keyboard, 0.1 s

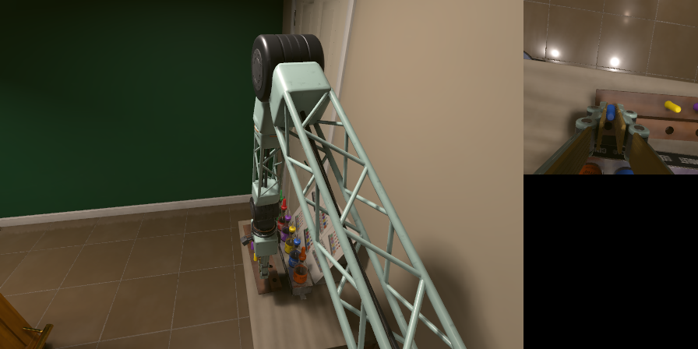R 7 870 660, 0 100 1, -16 -1 99, 14. Base. Camera 967, 0 52 85, 100 0 0

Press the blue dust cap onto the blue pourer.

> d9 r21 w5 x14
